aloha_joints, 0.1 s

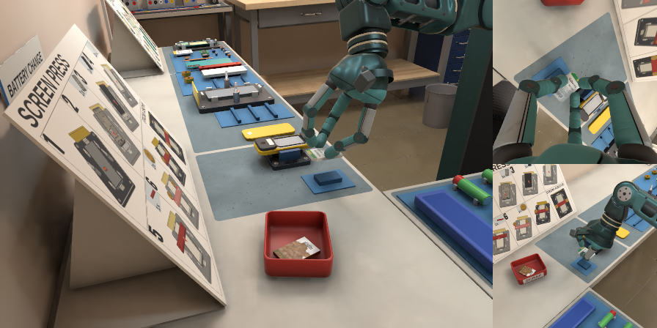R joints 15 2 102 33 -93 61, 482 -55 71, 47 -18 -86, 9 -96 25, 23, tips 0 -22 152, 13 8 150, -20 11 152. Torso joints 813. Camera 911 349 364, -49 -72 -49, -81 59 -5
[0.266, 0.039, 1.782, 0.574, -1.616, 1.072, 0.16, 0.000, -0.022, 0.152, 0.013, 0.008, 0.150, -0.020, 0.011, 0.152, 0.813]

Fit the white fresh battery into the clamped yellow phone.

[0.401, 0.075, 1.768, 0.600, -1.706, 0.976, 0.05, 0.000, -0.017, 0.150, 0.013, 0.008, 0.150, -0.014, 0.008, 0.150, 0.813]
